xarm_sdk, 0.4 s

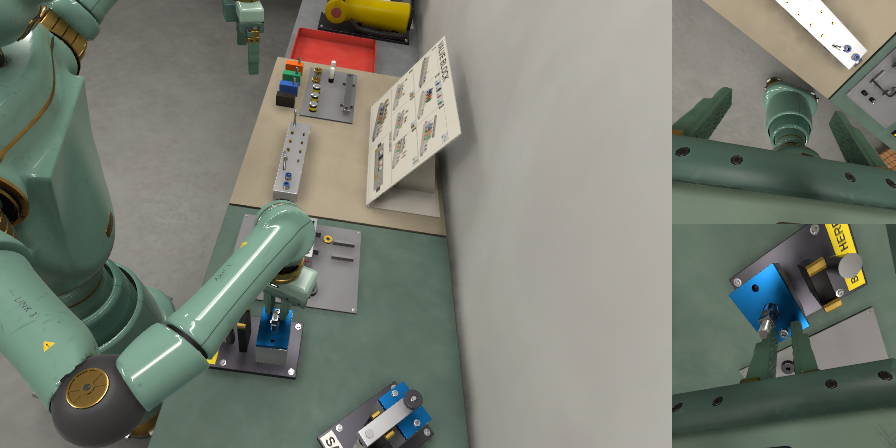R 494 -289 967, -2 -6 -100, -85 52 -1, 17. L 466 240 1146, 0 0 -100, 17 -98 0, 110. Base. Camera 447 -652 1653, 20 61 -76, 98 -16 13
right.set_servo_cartesian([494.3, -289.2, 966.5, -179.3, -3.4, -121.6])
right.set_gripper_position(130)
left.set_servo_cartesian([465.9, 239.7, 1146.1, 179.8, 0.1, 10.0])
left.set_gripper_position(850)
base.move(0.0, 0.0, 0.0)

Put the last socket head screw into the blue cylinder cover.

right.set_servo_cartesian([494.8, -288.2, 1014.2, -179.3, -3.3, -121.1])
base.move(0.1, -0.1, 0.0)
